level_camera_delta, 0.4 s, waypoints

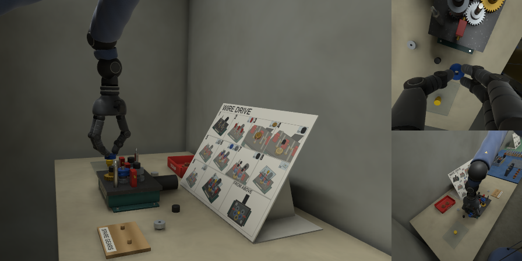R -276 218 1051, 0 100 0, -78 0 -62, 13, tips 0 -17 175, 15 18 178, -15 18 178. Camera 323, 0 14 99, 100 -3 0

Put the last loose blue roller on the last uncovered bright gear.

R524449448500464500488t500511496i500491497m500490496
